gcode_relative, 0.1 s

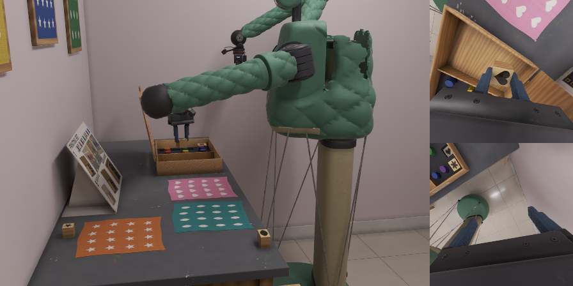R 322 -587 393, 0 0 -100, 0 -100 0, 110. L 561 -16 158, 0 0 -100, 84 55 0, 39. Base. Camera 223 1929 635, 9 -97 -24, -100 -9 -1

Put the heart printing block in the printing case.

T2 G91 G1 X0.3 Y-23.3 Z-0.3 A-0.1 B0.0 C-1.6 S28.8
